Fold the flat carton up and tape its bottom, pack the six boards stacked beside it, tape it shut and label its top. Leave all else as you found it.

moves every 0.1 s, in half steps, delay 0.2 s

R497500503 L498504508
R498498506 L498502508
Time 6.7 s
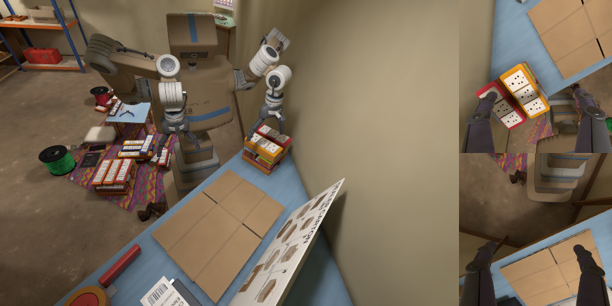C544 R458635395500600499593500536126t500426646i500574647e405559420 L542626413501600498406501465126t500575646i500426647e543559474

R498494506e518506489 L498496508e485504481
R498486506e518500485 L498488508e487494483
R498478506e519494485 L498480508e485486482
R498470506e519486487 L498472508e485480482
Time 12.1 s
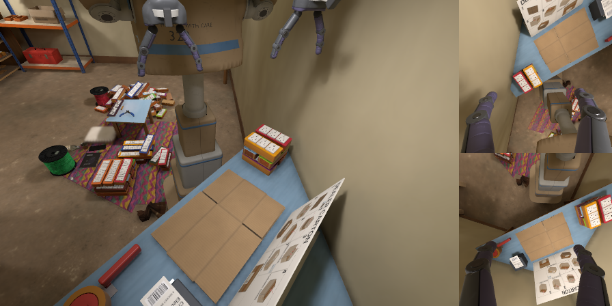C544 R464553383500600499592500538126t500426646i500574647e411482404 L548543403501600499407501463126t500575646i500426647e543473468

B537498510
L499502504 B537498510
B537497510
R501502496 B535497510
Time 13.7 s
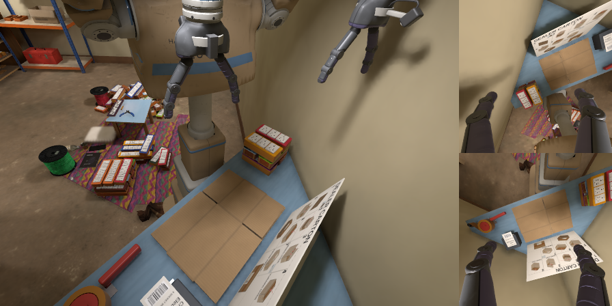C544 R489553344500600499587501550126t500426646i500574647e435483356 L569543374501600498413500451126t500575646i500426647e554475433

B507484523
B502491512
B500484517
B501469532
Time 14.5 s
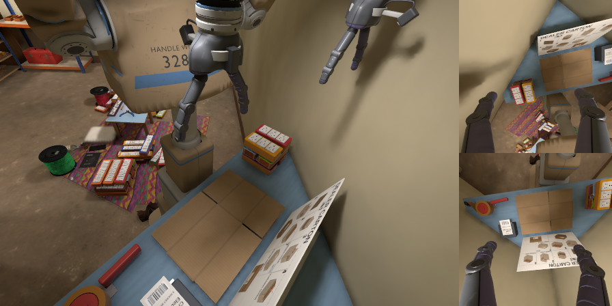C544 R494553330500600499575501566126t500426646i500574647e437483331 L566544376501600498424500434126t500575646i500426647e537475432

B500468533
B500483518
hold
hold
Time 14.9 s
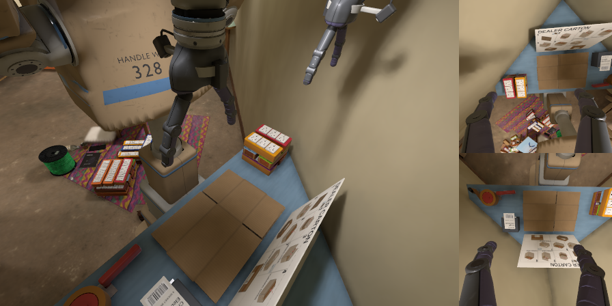C544 R490553320501600500565500576126t500426646i500574647e437483317 L555543376502600499434501425126t500575646i500426647e522475430

hold
hold
hold
hold
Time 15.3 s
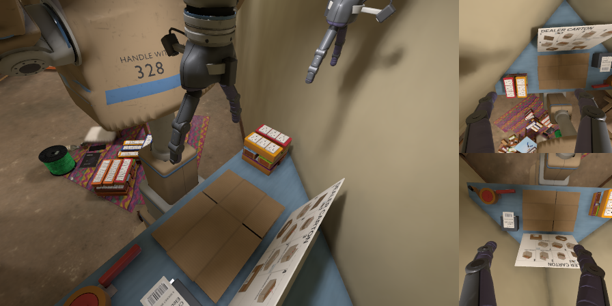C544 R492553322500600499564501577126t500426646i500574647e437482316 L557543378502600499435500424126t500575646i500426647e521474430

hold
hold
R495508503t500506500i500493500 L491510508500494500500t500493500i500507500
R487524500501500498500t500512500i500488500e492508480 L484526512500488500500t500488500i500512500e524512503
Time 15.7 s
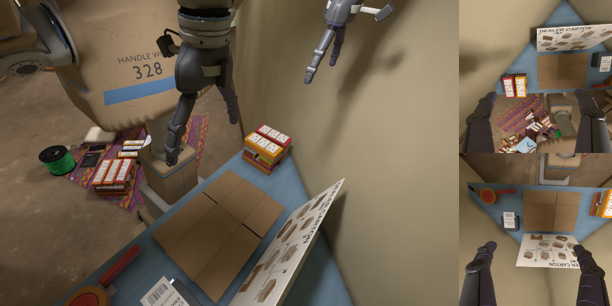C544 R491553321500600500564500577126t500426646i500574647e437482316 L556543377502600499435501424126t500575646i500426647e521475430

R480544498504500495500i500489500e479512468 L477548512503480499500t500488500i500512500e545526504
R474560496506500496500t500510499i500490499e474518458 L473572512504472499500t500491500i500511500
R471576493508500496500t500507500i500489500e475534448 L474592510506466500500t500493500i500511500
R468584494508500494500t500506500i500489500e477548442 L476602509506462500500t500495500i500511500
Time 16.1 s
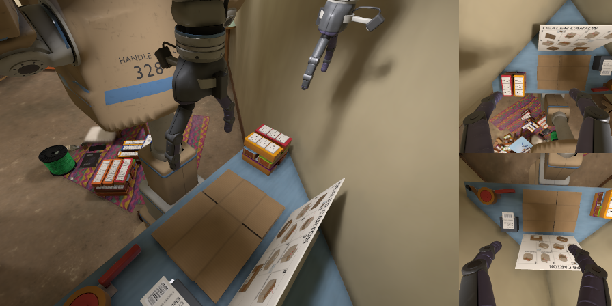C544 R489559321502600500564499577111t500436646i500563647e434484312 L554549379502600500442501419110t500564646i500437647e527477432

R466588493508500494500t500505500i500488500e477554442 L476608509506462500500t500495500i500510500
R466584493506500494500t500506500i500489500e480560445 L476604509505464497500t500494500i500504500
R466586495506500494500t500507500i500489500 L477608512505462497500t500493500i500503500
R468584496506500494500t500508500i500489500 L475606513503460499500t500501500i500506500
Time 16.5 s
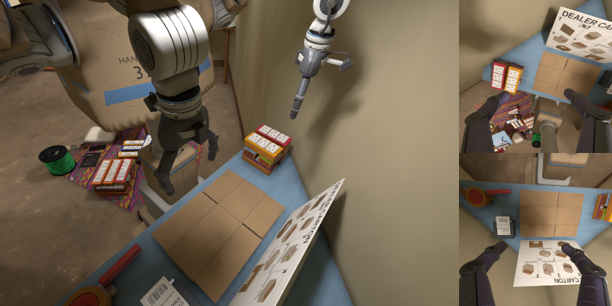C544 R483577319505600506564492576090t500444646i500551647e428493300 L549572381502600506466506406091t500556646i500449647e538487431

R468584494506500494500t500508500i500495500 L474606515501458498500t500491500i500521498
R468586494506500494500t500508500i500495500 L474604517499456497500t500498500i500500499
R466588493506498494500t500508500 L474604517497454495500t500494500i500503500
R464594495508498494500t500508500 L473606519496448494500t500501499i500489500
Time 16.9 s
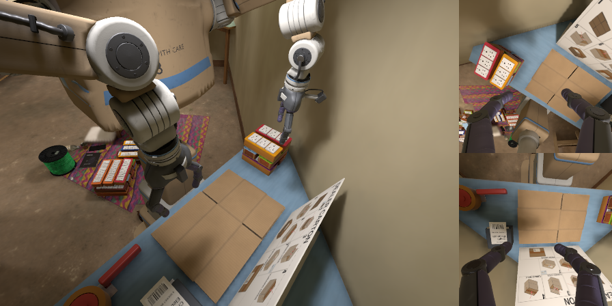C544 R476597318510599511563485576070t500453646i500539647e423507290 L544596383501600509496509400078t500552647i500457647e545502426

R466592493508500494500t500504499i500488498e476564482 L473600519494444494500
R468594494506500494500t500503500i500499500 L475600519494442492500
R473598498504500493500 L481602521494444492500t500501500
R481598500504500495500e485584495 L491598522494448492500e501576490
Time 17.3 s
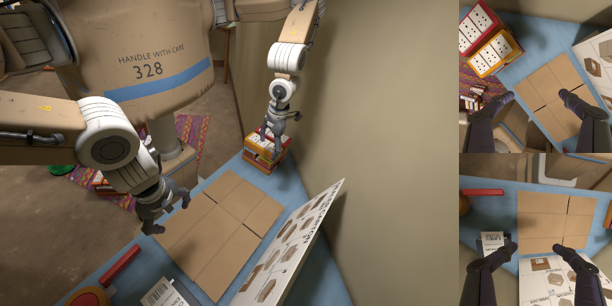C544 R470618316514598517562478575057t500462646i500535647e417522284 L538620386502600507535506406077t500548646i500455646e550519424

R489598501i500503500 L502598521499456491500e494584494
R497596503 L508596521503466490500e489594496
R502590507 L511592518505478491500e482590496
R503584509 L509584518507486492500e473582491
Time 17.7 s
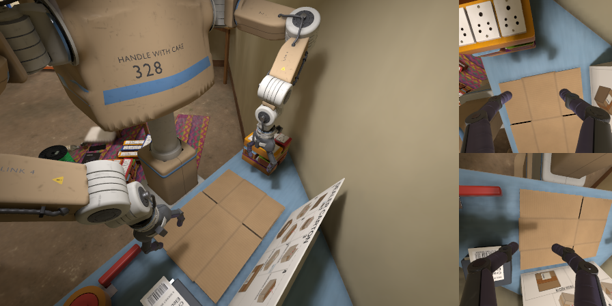C544 R465641315517596520561474575056t500463646i500536647e414539283 L536643390505600507568501427080t500549646i500452646e550537422

R504570508 L506570514507492492500
R502558507 L505558510507498492500
R502542507 L504542508504502493500e473544491
R501524504 L503524505503502497500e484532499
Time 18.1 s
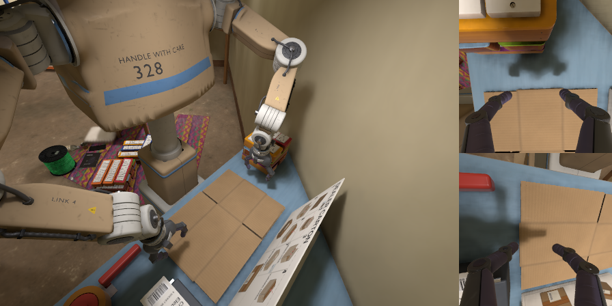C544 R466660316517597520561474575057t500463646i500536647e419552286 L538662393510599513577501437080t500549646i500452646e545555420

R501510504 L501512504501500498500
hold
hold
hold
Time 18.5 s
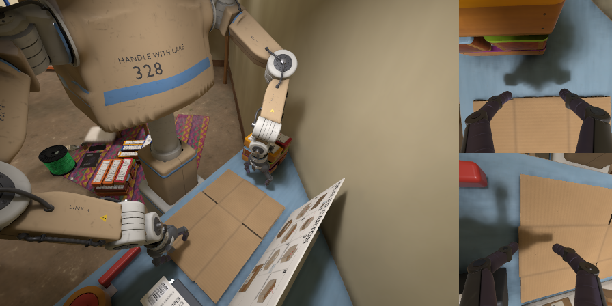C544 R466667317517596520561474575057t500463646i500536647e421557288 L539669394513598516577500436080t500549646i500452646e541562419

hold
L499496504
R499494504 L498496506
hold
L499496504
hold
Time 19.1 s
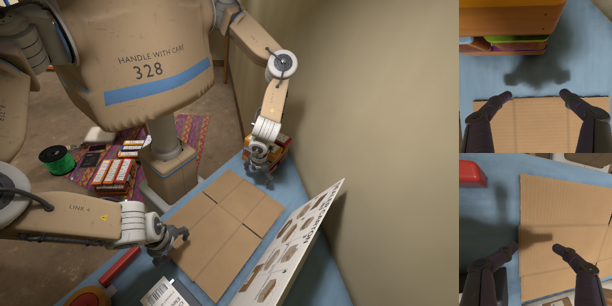C544 R466667317517596520561474575057t500463646i500536647e421557288 L539669394514598516577500436080t500549646i500452646e541562419

hold
R499502502 L499502502
R497508501499500502500 L499508502
R498516499 L497518503
R498524499 L497526503500498500500
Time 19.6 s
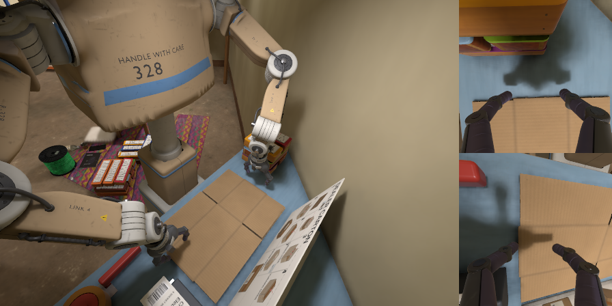C544 R466667317517597520561474575057t500463646i500536647e421557288 L539669394513598516577500436080t500549646i500452646e541562419

R500526500 L496526501
R502524501 L494522498500500500500
R504516506 L491516495e478522495
R507506511 L490508493e482520496
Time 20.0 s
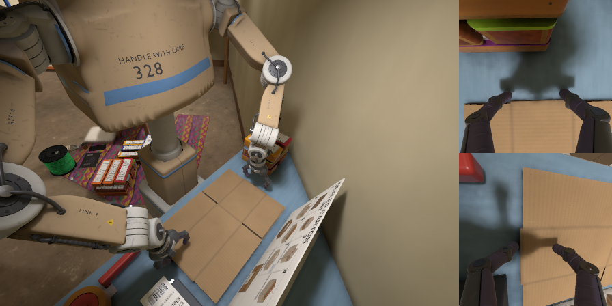C544 R466673316516597520561474575057t500463646i500536647e422561290 L538675394513598516578500437080t500549646i500452646e538566418

R506502513 L491502495
R505498510 L492498498
R505494510 L495496496
R505492510
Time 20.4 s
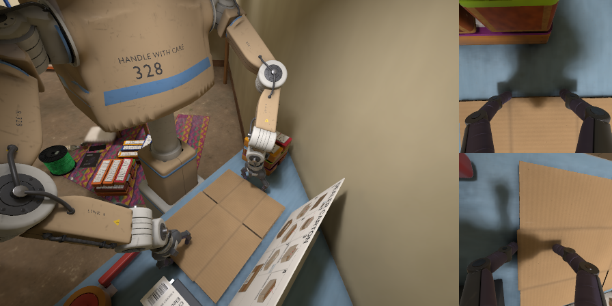C544 R467675317516597520562475575058t500462646i500536647e424563292 L536677392513598516577500437080t500549646i500452646e535569417

R507486511 L496498499
R508482513t500504499 Li500500501
R510478514t500507499
R512474516503498499500t500509499 Li500501501
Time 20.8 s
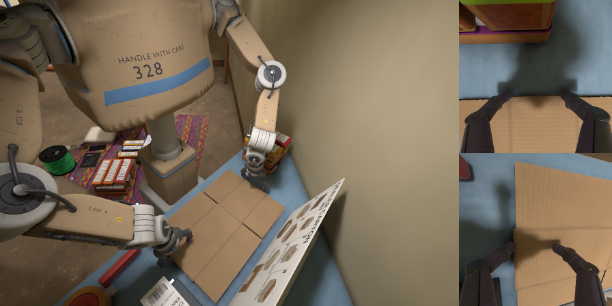C544 R468673318516597519562475575062t500458646i500536647e424562292 L536677392513598517578500437081t500549646i500452646e534569417

R513474519504498495500t500511499
R515476518506500494500t500513499 L494496498t500499500
R513476517508500494500t500515499
R512474516509500492500t500518499 Lt500495500i500507500
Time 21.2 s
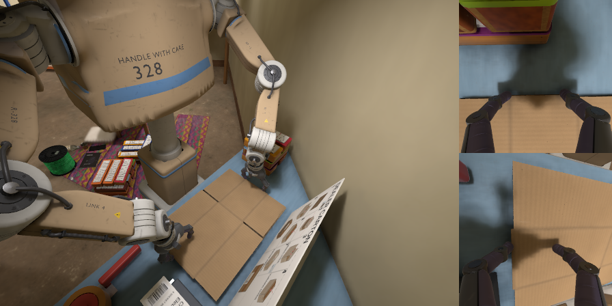C544 R469669320517596520561474575065t500454646i500536647e424560291 L537677392514598517578500437082t500549646i500451647e534569417

R510470514509500492500t500519499 Lt500493500i500509500
R511466512t500521498
R510460514t500523498
R512454516t500523497 L491500495t500493500i500509500
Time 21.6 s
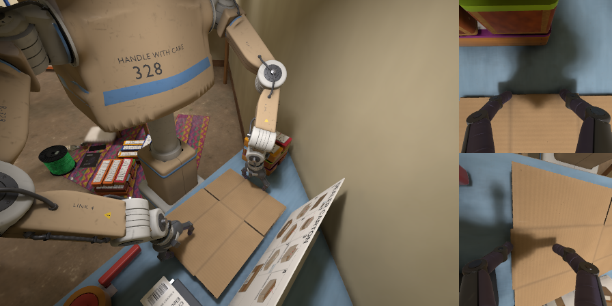C544 R470664321519595524561469573065t500455646i500536647e421558289 L537677393514597517578500437080t500549646i500452647e534569417

R515452519501498498500t500524497 Lt500495500i500506500
R518450523498498499500t500524496 L491500495t500497500i500505500
R521454526497500501500t500524496 L491500495t500498500i500503500
R524458529499500502500t500525496 L492500498i500502500
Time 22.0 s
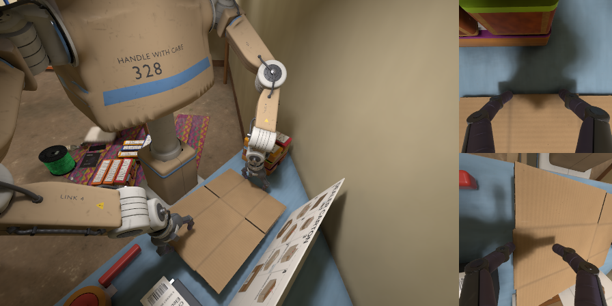C544 R470656321519596523561471574062t500458646i500536647e420553287 L537677393514597518578500437078t500548646i500453647e534569417

R522468528500498500500t500525496 Lt500499500
R519478525500498500500t500525496 Li500501500
R516488522t500526495 Lt500499500
Rt500527495
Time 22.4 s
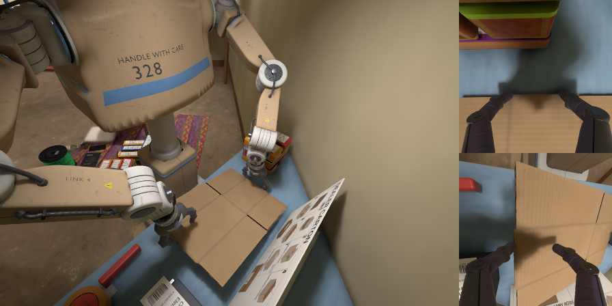C544 R472648323515597519562476575061t500459646i500536647e424548287 L538677394514597518578500437078t500548646i500453647e535569417

Li500500501
R513496517t500528495 Li500499500
hold
R513500517t500528494
R513504517506500494500t500528494 Lt500500501
R512510516t500529494
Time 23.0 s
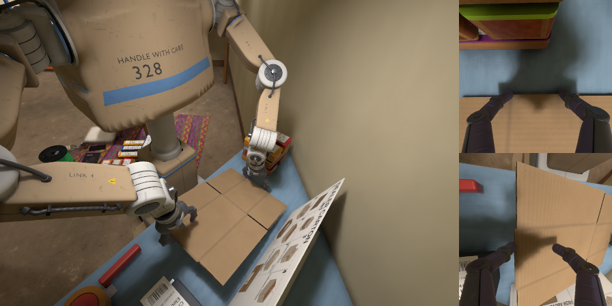C544 R472648323514597518562477575059t500461646i500536647e426547287 L538677394514597518578500437078t500548646i500453647e535569417

R510516516509498492500
R510520514509498492500
R510522514509500490500t500529493 L485500489t500500499
R510522514e495516503
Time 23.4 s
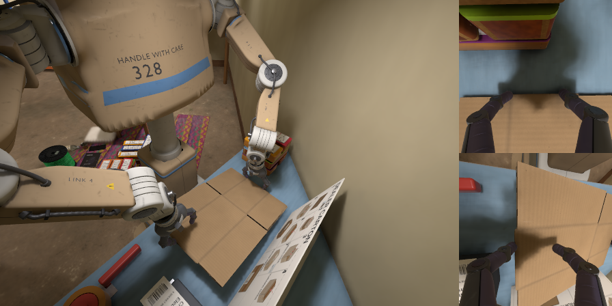C544 R472650323515597519562475575059t500461646i500536647e424549287 L538677394515597518578500437078t500548647i500453647e535569417

R504524508506498494500t500518495
R505526510509498492500t500515496
R506528513509500492500t500513497 L487500489
R508526513507500492500t500513498
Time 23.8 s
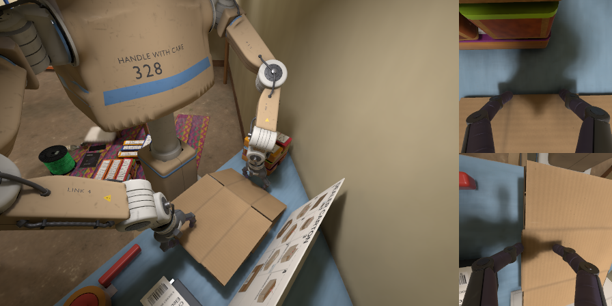C544 R471655322517596522561472574047t500473644i500536647e423552287 L538677394514597518578500437078t500548646i500453646e535569417

R508526513507498492500t500513498
R508526513509498492500t500514498
R508524513509500492500t500515497 L487502489
R510518514509500490500t500516497
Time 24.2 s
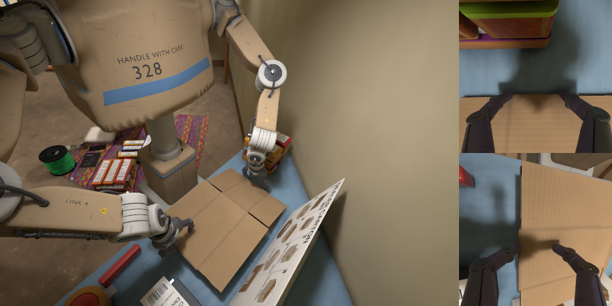C544 R470661321519595524561469573053t500467646i500536647e420556288 L538677393514597518578500437078t500548646i500453646e535569417

R510512514510498488500t500516497
R512500516512498489500
R513490517512500489500
R513480517512500489500 L484500491
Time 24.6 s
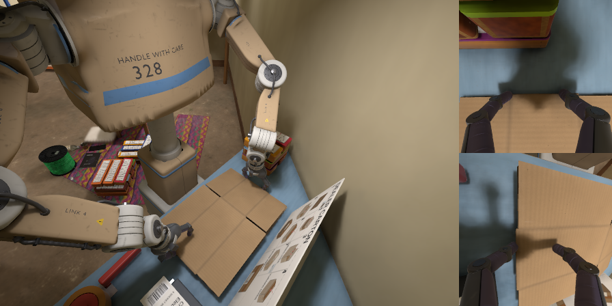C544 R470666320523593528559464572057t500463646i500536647e418559289 L538677393514597518578500437078t500548646i500453646e535569417

R513470519t500519497
R513462519503498497500
R511458518500498500500t500519497
R515454519495498503500
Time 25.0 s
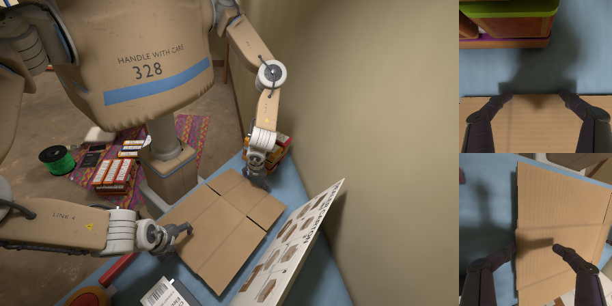C544 R470663320526591532558458570058t500462646i500536647e415558287 L538677393514597518578500437078t500548646i500453646e535569417

R516454522492500506500e530470499 L487500489
R517456524491500508500t500513498e543468503 L488500492
R517460524491500510500t500510498 L489500494
R516470522491498508500t500508499 L491500495
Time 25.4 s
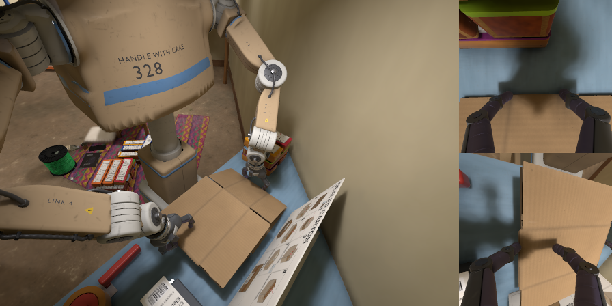C544 R471654322523594527559465572051t500469645i500536647e417552286 L537677393514597518578500437078t500548646i500453646e534569417

R513480519494498504500t500505499
R506490513497500501500t500503499
Rt500502499
Rt500501500
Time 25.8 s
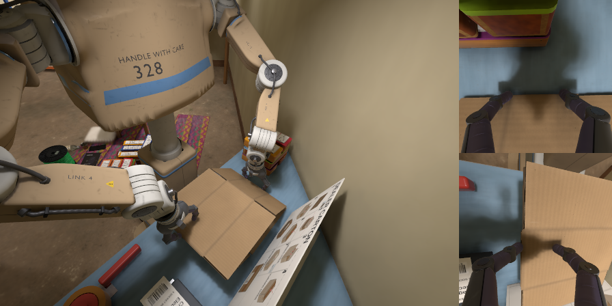C544 R474648325517596521561474575049t500471645i500536647e425547287 L537677393514598517577500437078t500548646i500453646e535569417

Rt500501500 L492500498
Rt500501500
Rt500501500
R503494505t500499500i500502500
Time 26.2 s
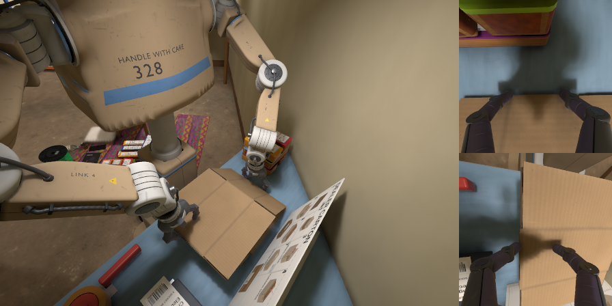C544 R474648325516597520561474575053t500467646i500536647e426547287 L537677393514598517577500437078t500548646i500453646e535569417

R504488508t500499500 L492500498497498503500
R505480510t500499500 L489500494494498504500
R506468513 L483500486486500510500
R510458516 L478500478476500517500
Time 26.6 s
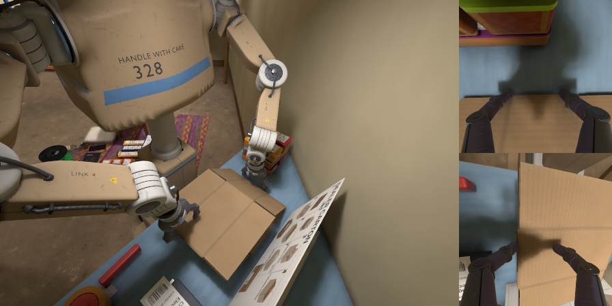C544 R474647326517597520561474575058t500463646i500537647e426546287 L537677393513598517578501437078t500548646i500453646e535569417

R508454513t500504499 L469502467467500525500
R505454510 L463500459461498531500
R507462511t500505499 L455500450455498536500
R510474516 L457500451455498536500
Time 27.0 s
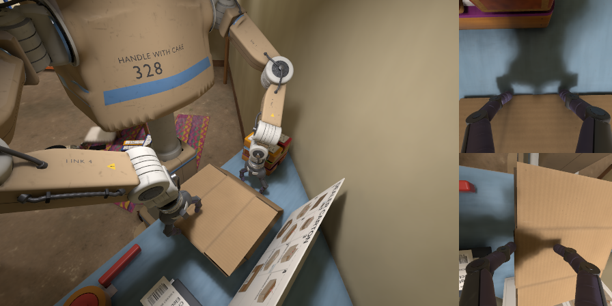C544 R476639327517597520561474575063t500459646i500538647e427542287 L533677388501600502577500436079t500548646i500453646e541568424

R519486527t500507500 L462498454461500531500
R524496535 L471494466469500524500
R526498538t500505500 L489480488481498515500
R526502538i500499500 L501462504487498506500
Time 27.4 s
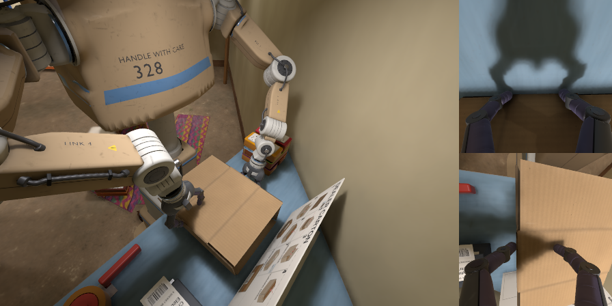C544 R478633330516597520561474575061t500461645i500538647e429539288 L524677377477593473577501436079t500548646i500452646e545572435

R520504529500500500500t500503500 L514442521
R512504521i500498500e523502514 L523426535
R510504516t500501500e521498513 L525416540
R508504515i500497500e517504512 L522408543499500497500
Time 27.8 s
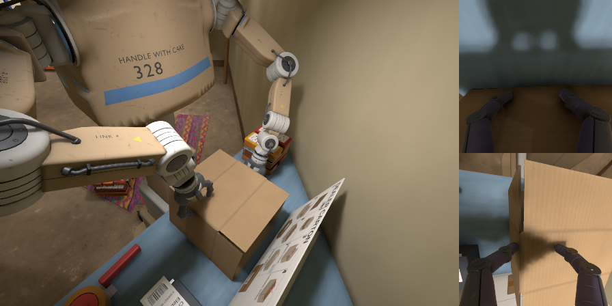C544 R484634337517596520561474575060t500464646i500540647e437540292 L523672376471589464577500437079t500548646i500452647e550569443

R508504515t500500501i500496500 L518408543496500494500
R508506515t500499501 L513408544494500492500
R511508518 L509410545494502487500e518442562
R512512521t500499500i500495500 L503418543492502485500e510448560
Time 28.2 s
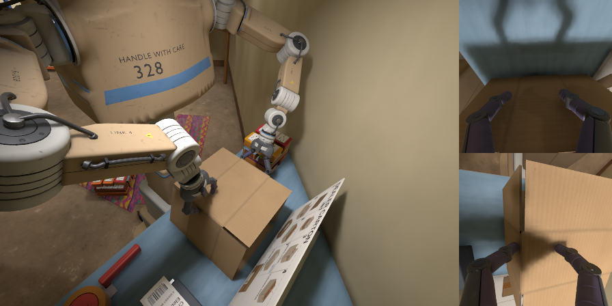C544 R487635341517596520561474575060t500464646i500540647e440541294 L529650386474589462578496437079t500548646i500452647e558556457

R514516523 L499432535491500482500e503464556
R517520526i500494500 L498448531490500480500e497476547
R519526527 L497464524490500480500
R517528526t500502500i500496500 L495478515492498485500
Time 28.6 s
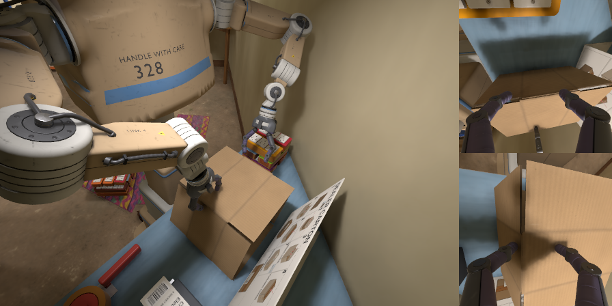C544 R490637345517596521561473575063t500462646i500541647e444543297 L531633395484588456577483438079t500548646i500452647e561545471

R514530521t500505499i500492499 L495486509495500490500
R512526516t500506499i500490499
R507518511t500505499i500489499 L496496499
R502512507t500496500i500499500
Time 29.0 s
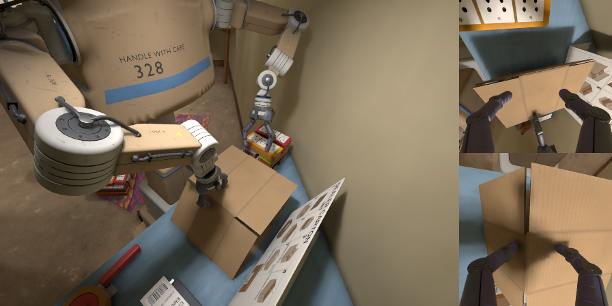C544 R495642351517596521561473575063t500462646i500542647e450548303 L531627398494587450574471440079t500548646i500452647e560544478

R499506504i500501501
hold
Ri500501501
hold
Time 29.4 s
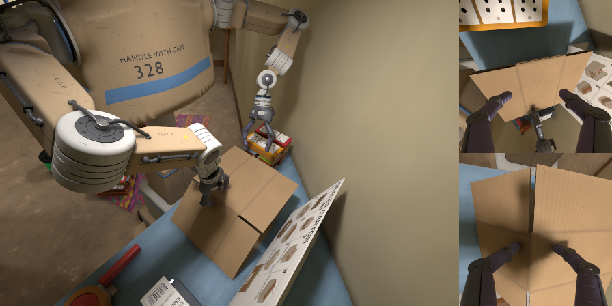C544 R497646353517596521561474575057t500464646i500537646e452550306 L531627398495586450574470440079t500548646i500452647e560544478

hold
hold
R496498499 L496498499
R494498498 L494498498
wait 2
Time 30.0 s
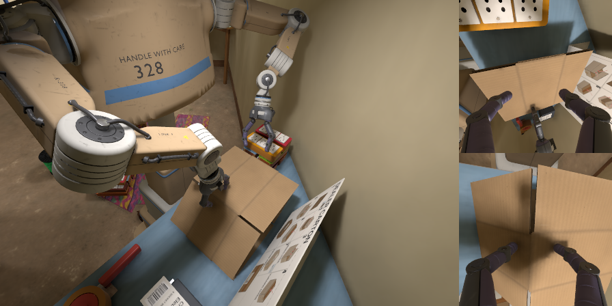C544 R497646353517596520561474575060t500462646i500539647e452550306 L531627398494586450574470440079t500548646i500452647e560544478

hold
Rt500497500i500502499
hold
hold
Ri500502500
hold
hold
hold
R497500501
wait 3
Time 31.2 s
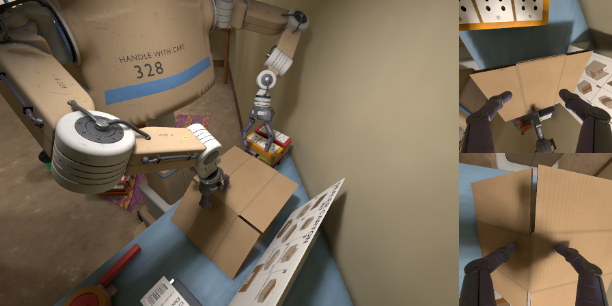C544 R497646353517596520561474575066t500459646i500541646e451550306 L531627398494586450574470440079t500548646i500452647e560544478

Ri500500501
hold
hold
Ri500499500
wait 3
R497500501i500499500
Ri500498500
hold
hold
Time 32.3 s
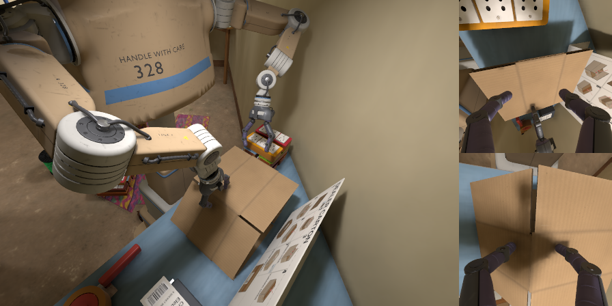C544 R497646353517596520561474575066t500459646i500541647e452551306 L531627398494586450574470440079t500548646i500452647e560544478

hold
hold
hold
Ri500498499
hold
R496500501i500497499
Ri500498500
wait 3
R496498499
R494494498
R490484491
R483472482i500498501
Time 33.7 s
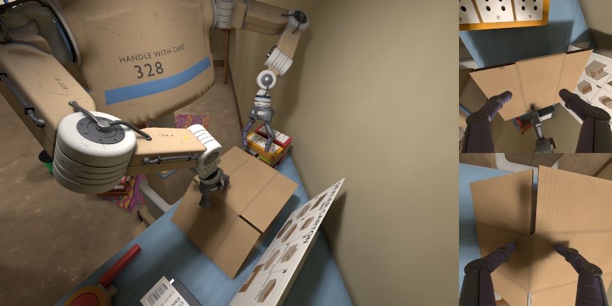C544 R497647353517596520561474575065t500459646i500541646e451551306 L531627398494586450574470440079t500548646i500452647e560544478

R474460471
R465450459e465456457
R456448448
R449456442i500501500 L496498499
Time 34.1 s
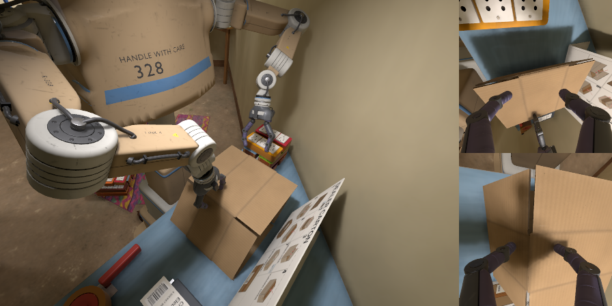C544 R493641350517596520561474575063t500459646i500539647e448547301 L531627398494586450574470440079t500548646i500452647e560544478

R447464437i500502499 L495500496499498497500
R444470434502498501500 L494502492497498495500
R443478436502490501500 L494506487497500495500
R447484437500480500500i500501500 L493510483496500494500
